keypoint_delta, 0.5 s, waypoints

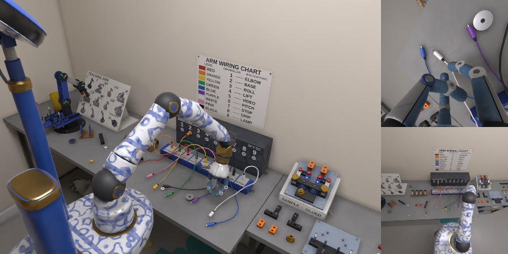R 109 948 973, -20 94 -28, 42 34 84, 24, tips 0 28 102, 14 8 146, -13 7 147. Base. Camera 1841, 0 53 85, 100 -1 0

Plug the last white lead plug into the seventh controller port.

R511552474495496499501496485t500500500i500500500m500500500 B500500500
